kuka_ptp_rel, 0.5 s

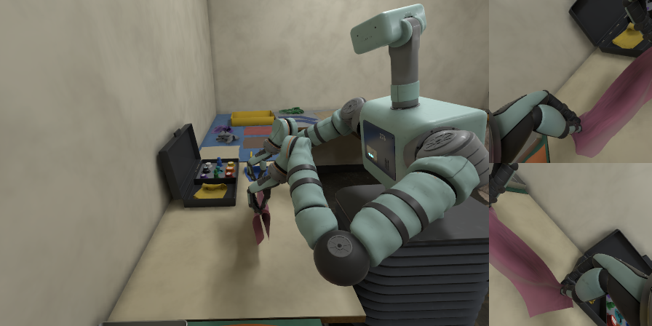R joints 55 38 -35 128 87 -143 120, 472 -114 147, 0 0 -100, 100 0 0, 0, tips 12 35 104, 18 43 105, 4 42 105. L joints 66 39 -47 126 88 -137 127, 472 77 147, 0 0 -100, -100 0 0, 0, tips 14 -33 105, 18 -43 106, 3 -38 104. Torso joints 187. Base. Camera 493 706 548, 2 -93 -38, -100 -1 -4

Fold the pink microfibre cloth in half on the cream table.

R: PTP_REL {A1 -1.60, A2 -3.15, A3 1.79, A4 -9.24, A5 -7.48, A6 8.53, A7 -12.95}
L: PTP_REL {A1 -2.61, A2 -2.75, A3 2.01, A4 -8.98, A5 -6.71, A6 7.97, A7 -12.01}
